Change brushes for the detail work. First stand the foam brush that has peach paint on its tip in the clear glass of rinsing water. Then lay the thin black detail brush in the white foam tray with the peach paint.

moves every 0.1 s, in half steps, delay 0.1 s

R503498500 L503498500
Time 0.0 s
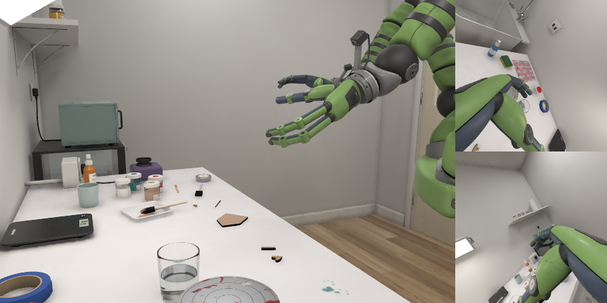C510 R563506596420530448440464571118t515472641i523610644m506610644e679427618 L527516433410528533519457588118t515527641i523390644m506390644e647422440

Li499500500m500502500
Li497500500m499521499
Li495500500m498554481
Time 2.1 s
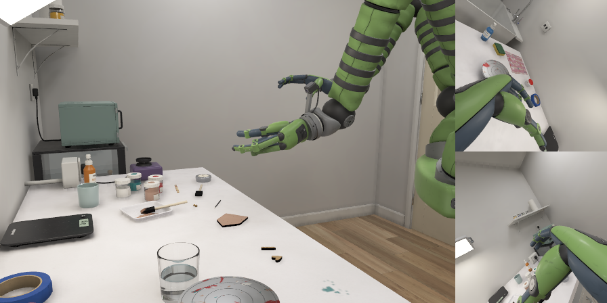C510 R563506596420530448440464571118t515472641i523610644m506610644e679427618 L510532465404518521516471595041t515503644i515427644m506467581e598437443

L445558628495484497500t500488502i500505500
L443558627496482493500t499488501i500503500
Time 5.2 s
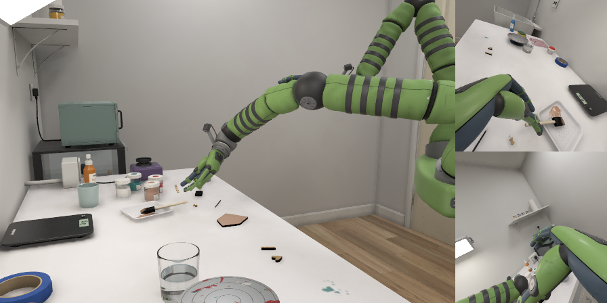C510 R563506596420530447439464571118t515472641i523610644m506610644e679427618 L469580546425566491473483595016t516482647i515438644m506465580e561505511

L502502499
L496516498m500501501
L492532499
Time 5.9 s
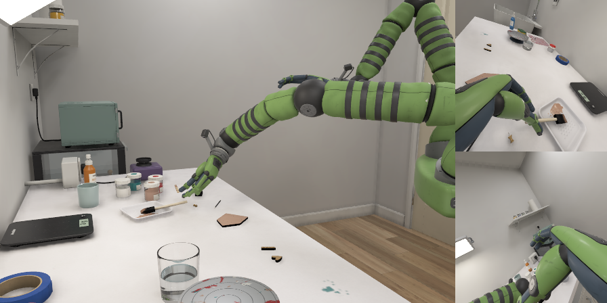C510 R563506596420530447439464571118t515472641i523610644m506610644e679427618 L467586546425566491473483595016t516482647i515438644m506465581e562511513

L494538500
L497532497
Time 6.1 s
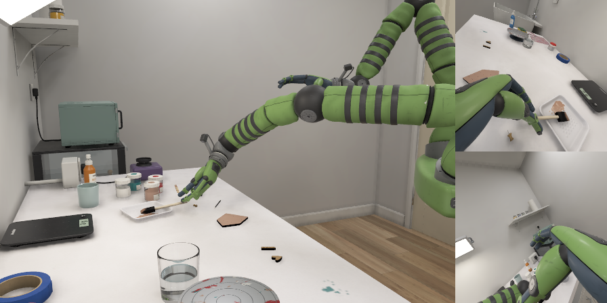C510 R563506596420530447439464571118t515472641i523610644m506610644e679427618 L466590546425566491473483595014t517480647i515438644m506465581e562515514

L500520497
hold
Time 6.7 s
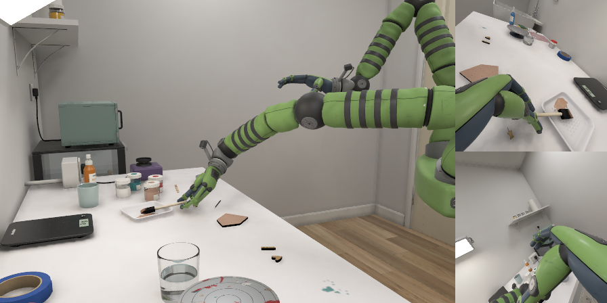C510 R563506596420530447439464571118t515472641i523610644m506610644e679427618 L466594546425566491473483595012t517478647i515439644m506465581e563519515

Lt499495499i500506500
Lt499495499i500506500
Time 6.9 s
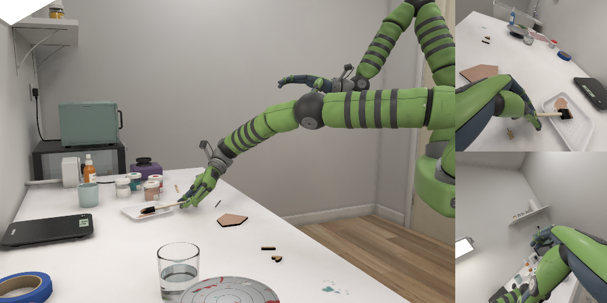C510 R563506596420530447439464571118t515472641i523610644m506610644e679427618 L466594546425566491473483595004t517473646i516443644m506466581e563519515

Lt499495498i500506499
Lt498495498i499507499
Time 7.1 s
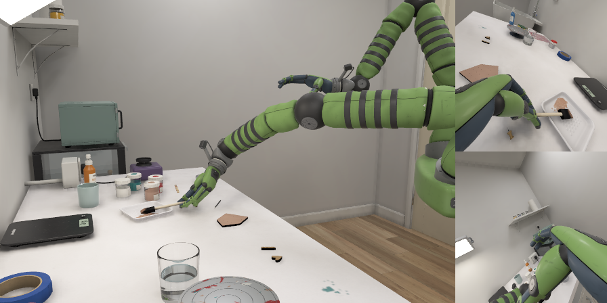C510 R563506596420530447439464571118t515472641i523610644m506610644e679427618 L466594546425566491473483595000t517470646i516446645m506466582e563519515

Lt498499499i500504498m500500499
Lt498498500i501509496m500500497
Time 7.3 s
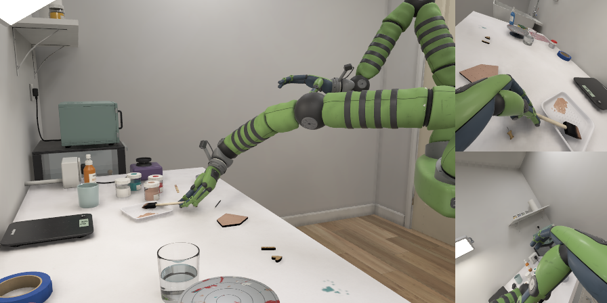C510 R563506596420530447439464571118t515472641i523610644m506610644e679427618 L466594546425566491473483595000t517466646i515447645m506466582e563519515

Lt499494500i502509496m501500496
Lt499494500m501500496
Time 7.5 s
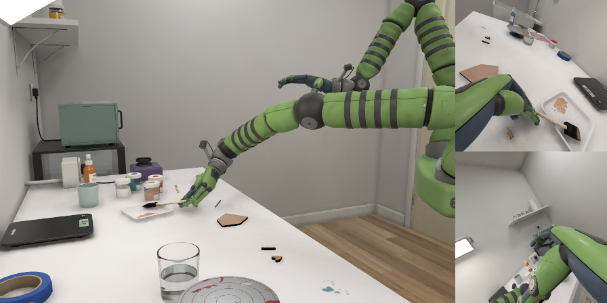C510 R563506596420530447439464571118t515472641i523610644m506610644e679427618 L466594546425566491473483595000t517465646i515450643m506466581e563519515

Lt499491499i501509497m500500496
Lm500500496
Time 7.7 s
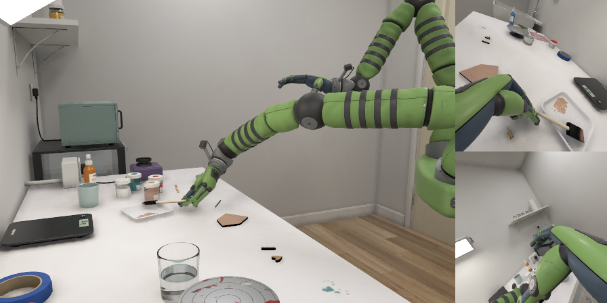C510 R563506596420530447439464571118t515472641i523610644m506610644e679427618 L466594546425566491473483595000t517464646i516451643m507466580e563519515

Lm500500496
Li501510496m500500496
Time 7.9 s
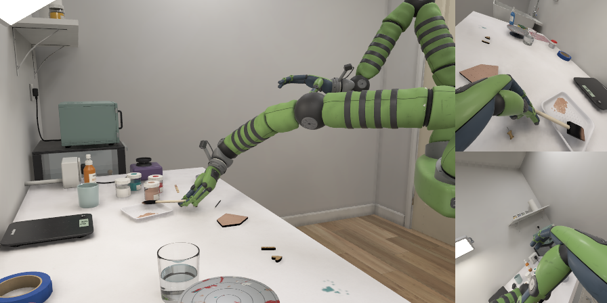C510 R563506596420530447439464571118t515472641i523610644m506610644e679427618 L466594546425566491473483595000t517464646i516451643m506466579e563519515

Lm500500496
Lt499491499
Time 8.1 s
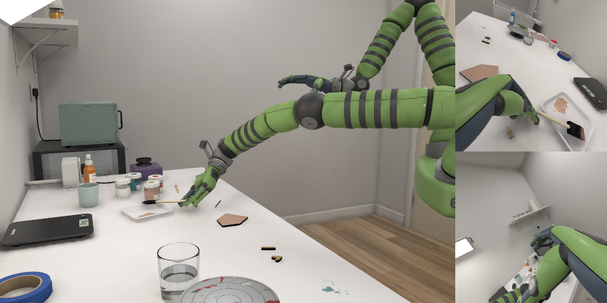C510 R563506596420530447439464571118t515472641i523610644m506610644e679427618 L466594546425566491473483595000t516464646i516452643m506466578e563519515

Lm500500496
L501502492500500497500
L498506486500500494500m500500496
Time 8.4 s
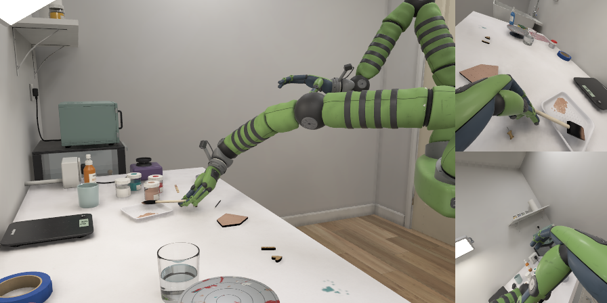C510 R563506596420530447439464571118t515472641i523610644m506610644e679427618 L466594546425566491473483595000t516464646i516452643m506465577e563519515

L497508481499500493500
L497508481499500493500t500493499i501507497
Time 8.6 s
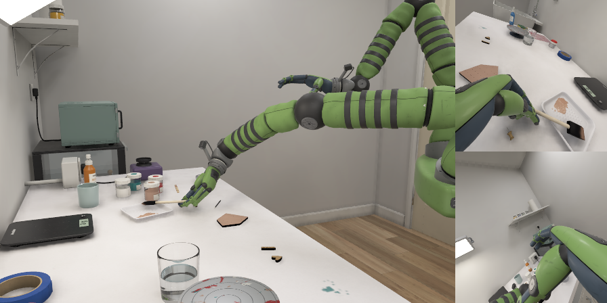C510 R563506596420530447439464571118t515472641i523610644m506610644e679427618 L466595545426567491473483595000t516464646i516452643m506465576e562519515

L498506486t500498500i500503499m500500499
Lt500501500i500499500m500500501
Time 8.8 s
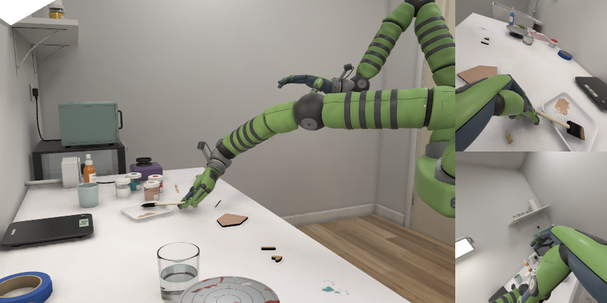C510 R563506596420530447439464571118t515472641i523610644m506610644e679427618 L465596544427568491473484595000t516464646i516452643m506465576e562519514

Lt500502500i500499500
Lt499502500i500498499
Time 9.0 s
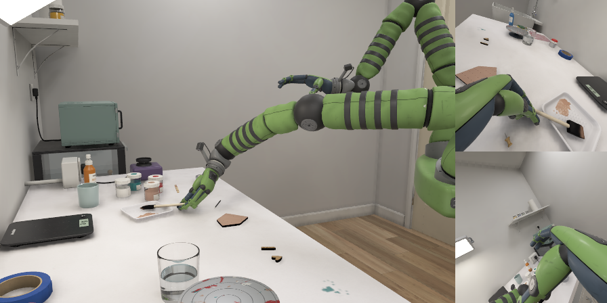C510 R563506596420530447439464571118t515472641i523610644m506610644e679427618 L465596543428569490473484595000t517464646i515451644m506466576e562520514

Lt499507501i500495500m500500501
Lt498513501i500490500m500501502
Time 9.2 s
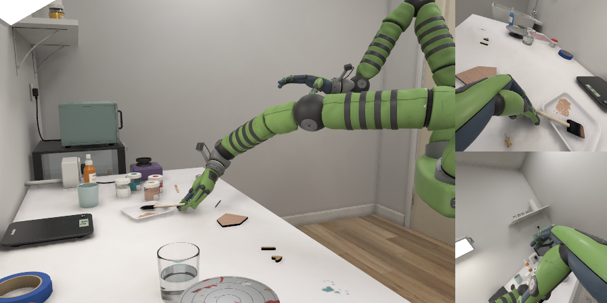C510 R563506596420530447439464571118t515472641i523610644m506610644e679427618 L465596543428569490473485595000t517465646i515450643m506466577e562520514

Lt498515501i500488501
Li500493500m500500502
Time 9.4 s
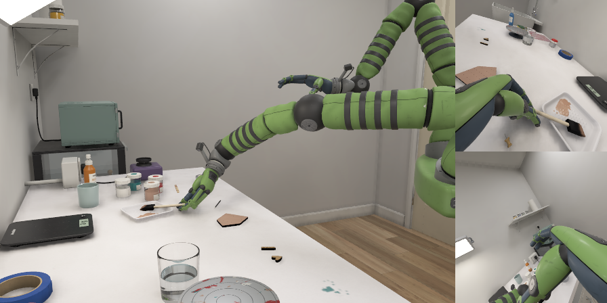C510 R563506596420530447439464571118t515472641i523610644m506610644e679427618 L465596543428569490473485595000t517469646i516445643m506467578e562520514

hold
hold
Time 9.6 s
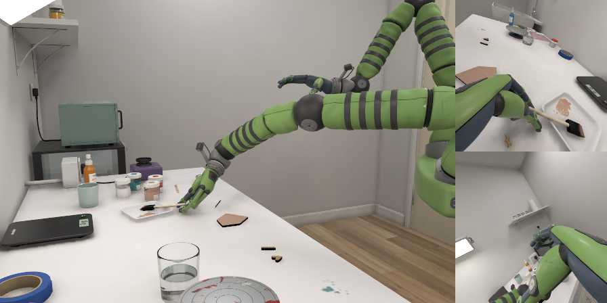C510 R563506596420530447439464571118t515472641i523610644m506610644e679427618 L465596543428569490473484595010t516478647i516438644m506467579e562520514

hold
Lm501499501
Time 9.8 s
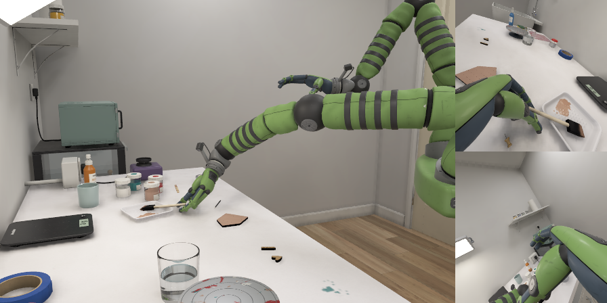C510 R563506596420530447439464571118t515472641i523610644m506610644e679427618 L465596543428569490473484595011t516479647i516438643m506467580e562520514

Lt499501499m500499502
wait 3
L502496496497504497500t499503499
L500494494495508494500
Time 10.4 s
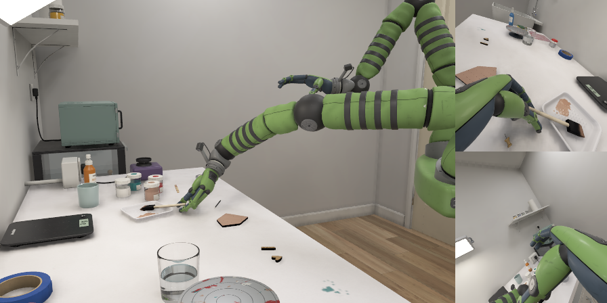C510 R563506596420530447439464571118t515472641i523610644m506610644e679427618 L465596543428569490473484595010t516478647i516438643m506467581e562520514

L499492493491514492500
L498492494489516491500m500499501
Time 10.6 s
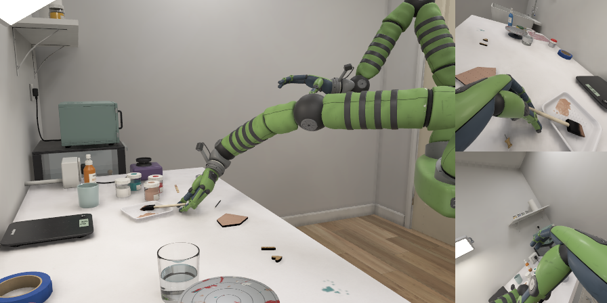C510 R563506596420530447439464571118t515472641i523610644m506610644e679427618 L465596543429570491474486595010t516477647i516438643m506467581e562519513

L498492494489518491500
L498492494489518491500
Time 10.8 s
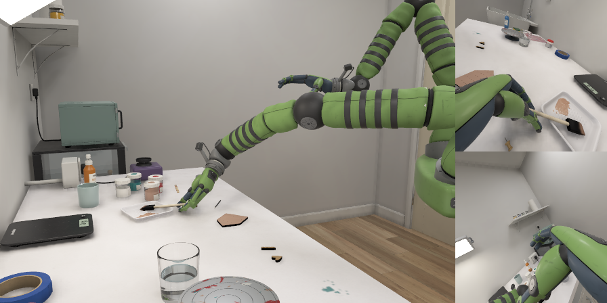C510 R563506596420530447439464571118t515472641i523610644m506610644e679427618 L465596543430571492477489597010t516477647i516438643m506467581e561518513

L498492494489518491500
L496490493489518491500t499504498m500499501
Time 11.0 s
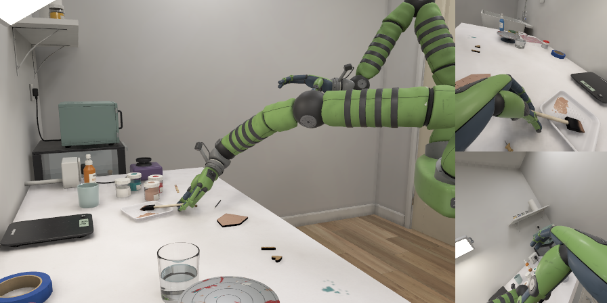C510 R563506596420530447439464571118t515472641i523610644m506610644e679427618 L465595542432573493482492598010t516477647i516438643m506467581e561517512

L496490493489518491500
L496492493491516489500
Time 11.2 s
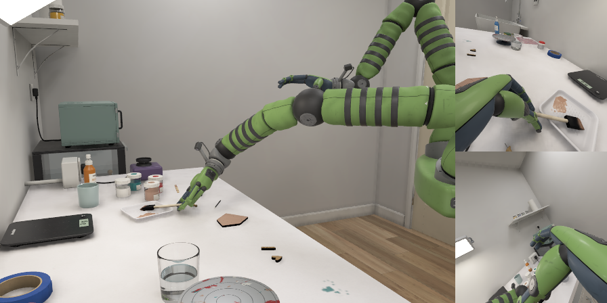C510 R563506596420530447439464571118t515472641i523610644m506610644e679427618 L464595542433574494487496599009t516477647i516438643m506467581e561516511

L498494494492514491500
L499494496493512492500
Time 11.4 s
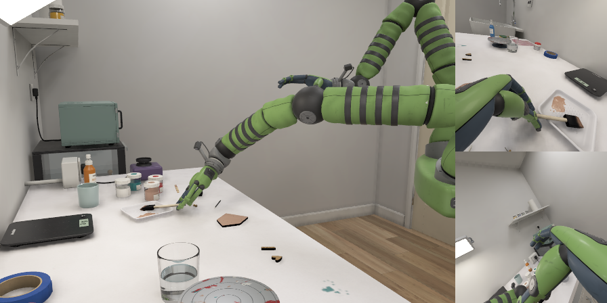C510 R563506596420530447439464571118t515472641i523610644m506610644e679427618 L464595542435576495491499600008t517475646i516438643m506466582e560514510

hold
hold
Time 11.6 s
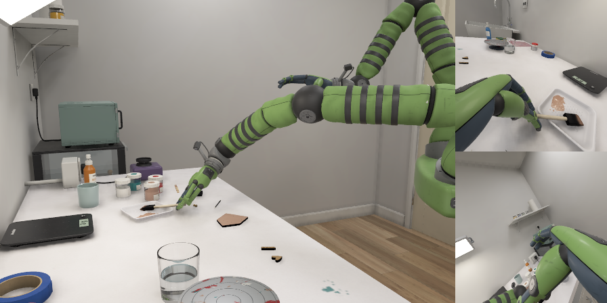C510 R563506596420530447439464571118t515472641i523610644m506610644e679427618 L464594541437577496495501600008t517475646i516438643m506466582e560514509

L500496497499502498500
L502498499t499497498i499502500
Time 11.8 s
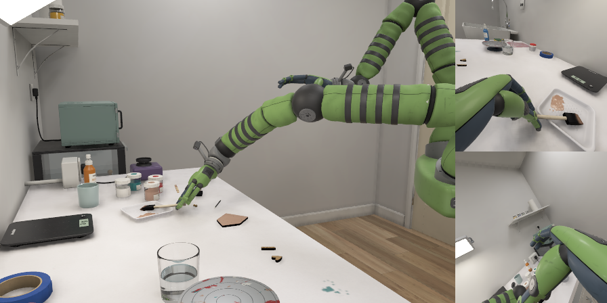C510 R563506596420530447439464571118t515472641i523610644m506610644e679427618 L464594541438578496496502600008t517475646i516438643m506466582e560513509

Lt499495498i499504501
Lt499495498m500500501
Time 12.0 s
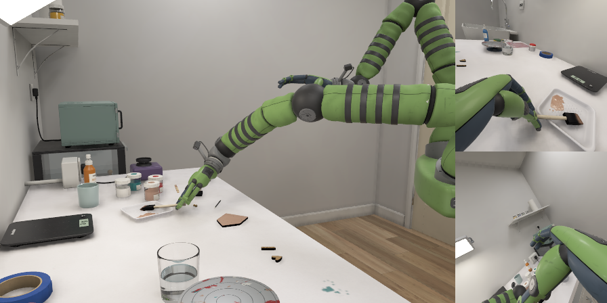C510 R563506596420530447439464571118t515472641i523610644m506610644e679427618 L464594541438578496497502600006t517473646i515438643m506466582e560513509

Lt499495498i500505500
Lt498496498i500507499
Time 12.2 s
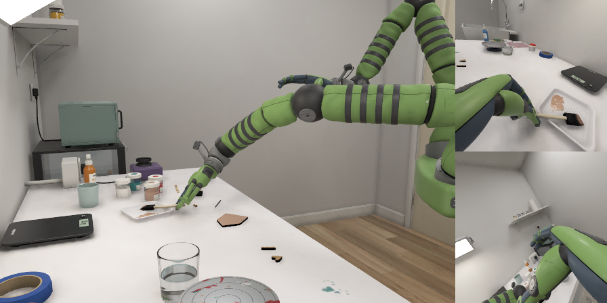C510 R563506596420530447439464571118t515472641i523610644m506610644e679427618 L464594541438578496497502600000t517466646i515440644m506466582e560513509

Lt498500499i500503499
Lt499499499i501506498m500500499
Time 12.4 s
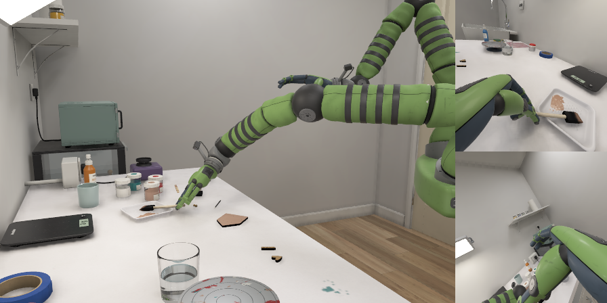C510 R563506596420530447439464571118t515472641i523610644m506610644e679427618 L464594541438578496497502600000t517462645i515441645m506466582e560513509

Lt499495499i501510496m500500497
Lt499492499i501512496
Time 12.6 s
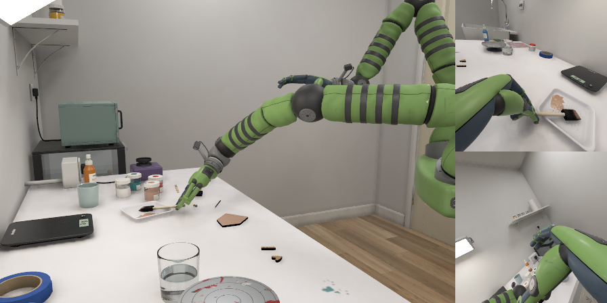C510 R563506596420530447439464571118t515472641i523610644m506610644e679427618 L464594541438578496497502600000t517462645i515441645m506466582e560513509

Lm500500496
Lt500491499i502512496m501500496
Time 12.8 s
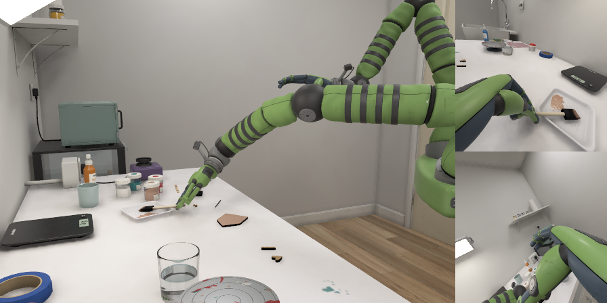C510 R563506596420530447439464571118t515472641i523610644m506610644e679427618 L464594541438578496497502600000t516462645i515442644m506466581e560513509

Lm501500496
Li501512496m501500496
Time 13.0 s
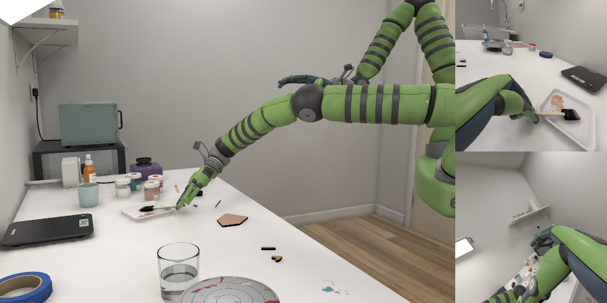C510 R563506596420530447439464571118t515472641i523610644m506610644e679427618 L464594541438578496497502600000t516462645i515443644m506466579e560513509

hold
hold
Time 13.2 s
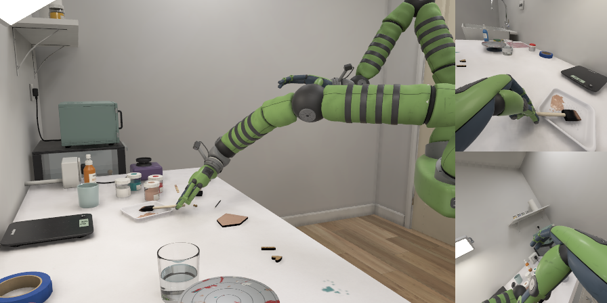C510 R563506596420530447439464571118t515472641i523610644m506610644e679427618 L464594541438578496497502600000t517462645i516443644m507466578e560513509

Lm500500496
L502492499
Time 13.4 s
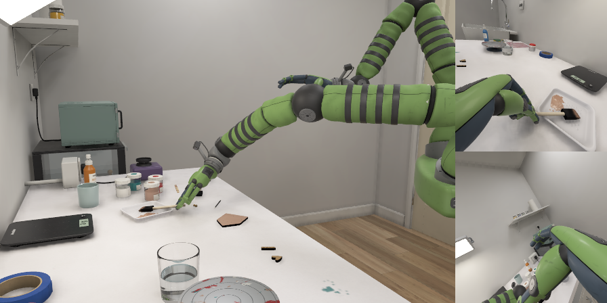C510 R563506596420530447439464571118t515472641i523610644m506610644e679427618 L464594541438578496497502600000t517462645i515443644m507466578e560513509

L502472496
L504446489499500498500
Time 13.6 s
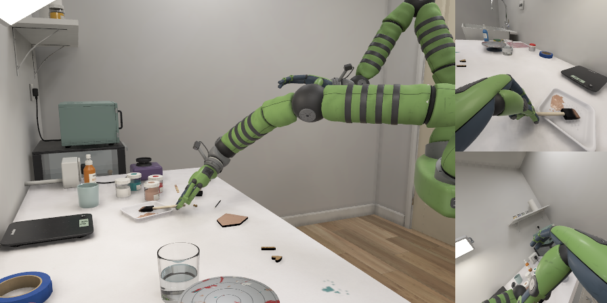C510 R563506596420530447439464571118t515472641i523610644m506610644e679427618 L464594541438578496497502600000t517462645i515443644m507466577e560513509

L505418472498502494500m500500496
L506400447498504489500
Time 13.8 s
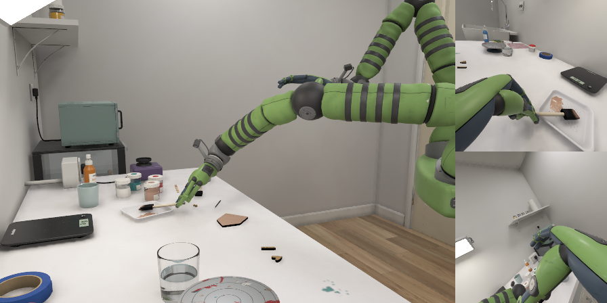C510 R563506596420530447439464571118t515472641i523610644m506610644e679427618 L464591541438578496497503600000t517462645i515443644m507466577e560511508

L510402411496508480500
L513412385496510474500m500500496
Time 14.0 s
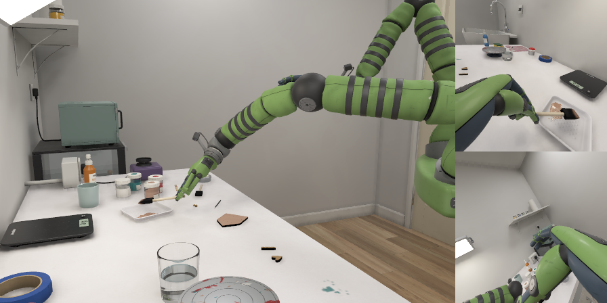C510 R563506596420530447439464571118t515472641i523610644m506610644e679427618 L464584538440580496498503600000t517462645i515443644m507466575e559504504

L516426366494510468500
L517434358494512466500
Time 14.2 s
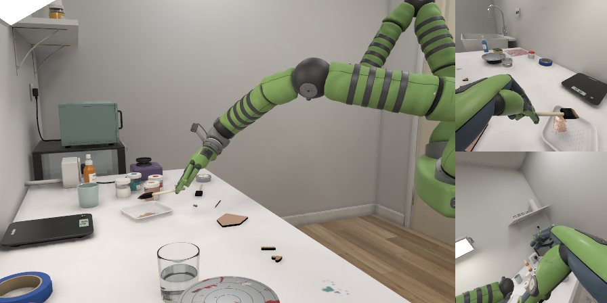C510 R563506596420530447439464571118t515472641i523610644m506610644e679427618 L465577530445583497501505600000t517462645i515443644m507467575e558494496

L518438357494512466500m500500496
L518440354494512466500
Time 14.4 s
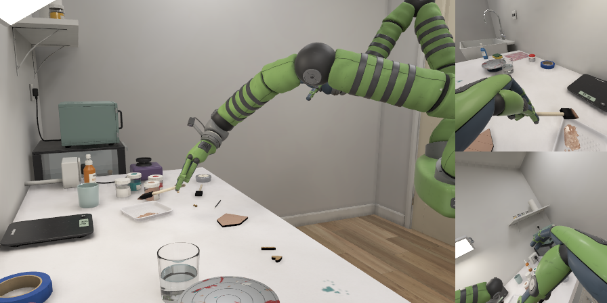C510 R563506596420530447439464571118t515472641i523610644m506610644e679427618 L467572519452588497504506600000t517462645i515443644m506467574e558487486

L518442354492512467500
L518442354492512467500m501500496
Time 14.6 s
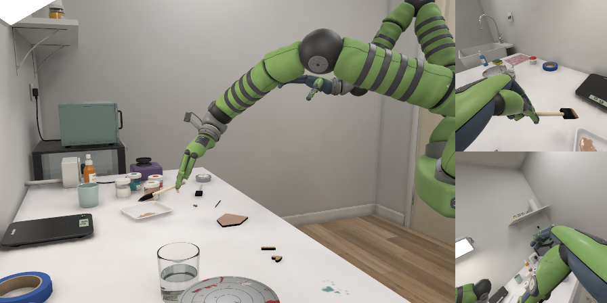C510 R563506596420530447439464571118t515472641i523610644m506610644e679427618 L469568508460592497508507599000t517462645i514443644m506467572e559480477

L518442354492512467500
L517442355494512466500e526458411
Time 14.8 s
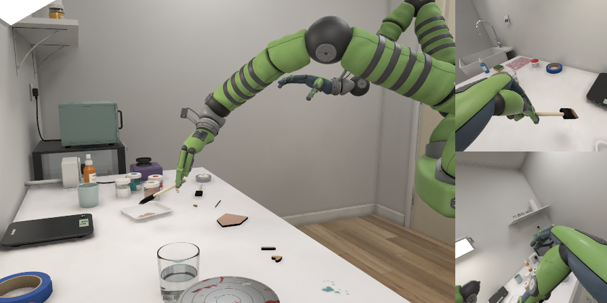C510 R563506596420530447439464571118t515472641i523610644m506610644e679427618 L471564497468595496512508599000t517462645i514443644m506467572e561475469

L517442355492512464500e527466415
L517442355492512464500
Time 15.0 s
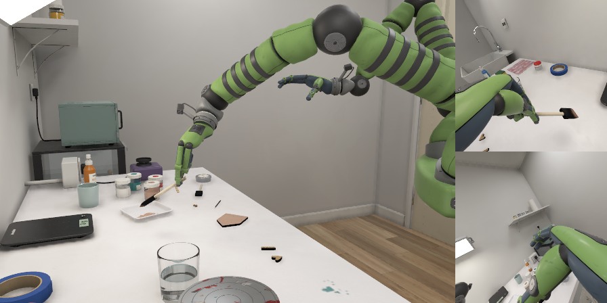C510 R563506596420530447439464571118t515472641i523610644m506610644e679427618 L473560485477597495516508598000t517462645i514443644m507467571e563471462

L518442354491512465500
L517442355492512467500
